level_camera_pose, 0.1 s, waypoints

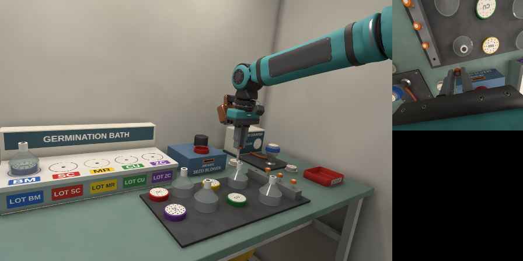R 168 220 813, 0 100 0, -84 0 -55, 17. Base. Camera 354, 2 22 97, 100 -9 0
R542555453500600500416500445017 B500500500

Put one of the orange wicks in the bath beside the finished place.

R518554445500600500416500445012
